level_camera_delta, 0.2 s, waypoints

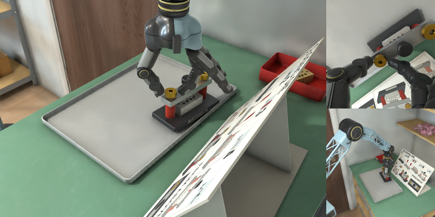R 19 434 615, -1 100 -1, 99 1 10, 29, tips 0 -27 176, 30 121 160, 0 25 178, -30 121 160. Camera 538, 0 63 78, 100 0 0

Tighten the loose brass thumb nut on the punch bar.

R499501500501489500500t500500500i500503497m500500500r500504497
